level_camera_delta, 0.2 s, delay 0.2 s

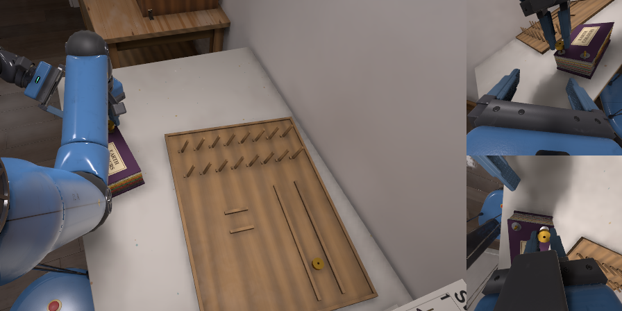R -238 667 548, -1 100 1, 62 0 79, 24. L -323 675 625, 91 37 -18, -36 49 -79, 94. Base. Camera 758, 9 81 58, 99 -11 0

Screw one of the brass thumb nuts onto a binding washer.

R500503500500500500476 L500500500 B500500500
